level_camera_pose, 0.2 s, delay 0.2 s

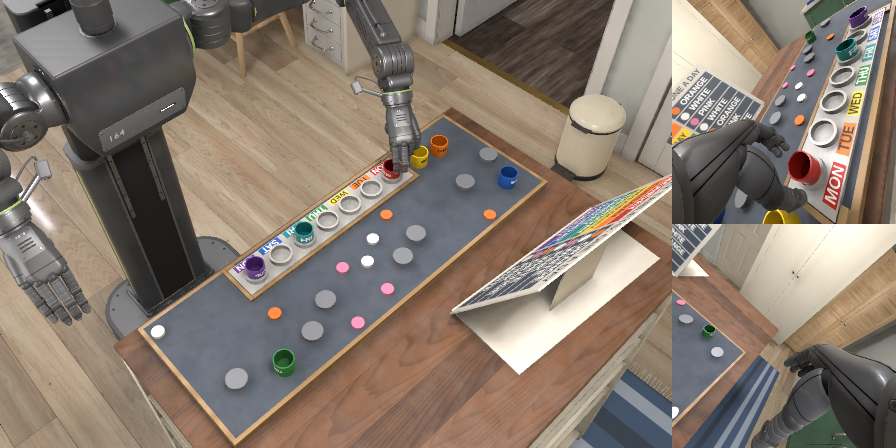R -411 795 532, 0 100 0, 67 0 -74, 81, tips 13 -10 103, 18 89 104, 3 90 105, -11 90 102, -24 88 86. L 94 1029 1002, 3 100 0, -17 1 99, 50, tips 13 -8 104, 20 -71 105, 5 -70 105, -8 -34 51, -18 -33 47. Camera 1106, -2 78 63, 100 3 0
R397699383500600500567500426081t500500500i500500500m500500500r500500500l500500500 L524757500503600500483501599050t500500500i500500500m500500500r500500500l500500500

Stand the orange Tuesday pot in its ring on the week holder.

L542757514500600500456500590050t500501500r500500504l500500502
